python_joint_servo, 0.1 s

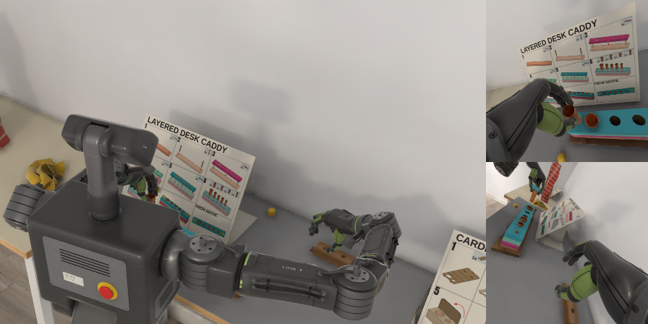R joints 90 85 -99 85 149 -63 -79, 438 -399 174, 12 33 -94, 46 81 35, 50, tips 15 14 125, 24 80 126, 7 79 126, -10 40 66, -21 39 59. L joints 39 30 -38 141 24 -111 71, 407 108 182, 14 -25 -96, -98 -18 -10, 22, tips 15 -27 124, 24 -64 125, 6 -64 125, -10 -42 56, -22 -42 51. Torso joints 461. Base. Camera -853 -616 1300, 78 28 -57, 36 -93 4
right.servo_j([1.576, 1.480, -1.730, 1.480, 2.595, -1.101, -1.385])
right.gripper.move(0.050)
right.move_thumb(0.015, 0.014, 0.125)
right.move_index(0.024, 0.080, 0.126)
right.move_middle(0.007, 0.079, 0.126)
right.move_ring(-0.010, 0.040, 0.066)
right.move_little(-0.021, 0.039, 0.059)
left.servo_j([0.674, 0.527, -0.662, 2.461, 0.425, -1.930, 1.243])
left.gripper.move(0.022)
left.move_thumb(0.015, -0.027, 0.124)
left.move_index(0.024, -0.064, 0.125)
left.move_middle(0.006, -0.064, 0.125)
left.move_ring(-0.010, -0.042, 0.056)
left.move_little(-0.022, -0.042, 0.051)
torso.move(0.461)
base.move(0.000, 0.000, 0.000)

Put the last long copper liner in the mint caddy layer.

right.servo_j([1.575, 1.480, -1.730, 1.481, 2.596, -1.100, -1.386])
right.move_middle(0.007, 0.080, 0.125)
right.move_little(-0.021, 0.040, 0.059)
left.servo_j([0.723, 0.408, -0.772, 2.421, 0.374, -1.955, 1.254])
left.gripper.move(0.007)
left.move_thumb(0.016, -0.039, 0.121)
left.move_index(0.023, -0.058, 0.123)
left.move_middle(0.006, -0.058, 0.123)
left.move_ring(-0.010, -0.042, 0.057)
